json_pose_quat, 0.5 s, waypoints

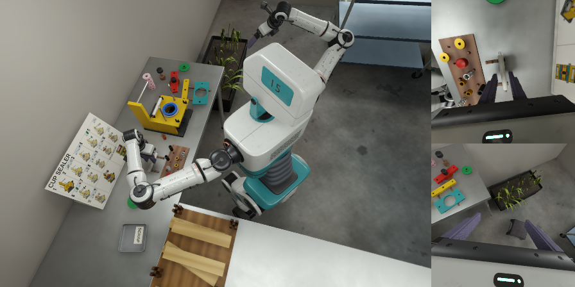R 484 -381 284, 50 0 -87, 0 -100 0, 128. L 407 456 51, 0 0 -100, 81 59 0, 32. Base. Camera -279 421 1209, 41 -22 -89, -62 -78 -9
{"right": {"position": [0.484, -0.381, 0.284], "rotation": [0.001, -0.966, 0.002, -0.260], "gripper": 0.128}, "left": {"position": [0.407, 0.456, 0.051], "rotation": [0.001, -0.455, -0.890, -0.001], "gripper": 0.032}, "base": [0.000, 0.000, 0.000]}

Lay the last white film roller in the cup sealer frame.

{"left": {"position": [0.407, 0.456, 0.020], "rotation": [0.003, -0.455, -0.890, 0.000]}}
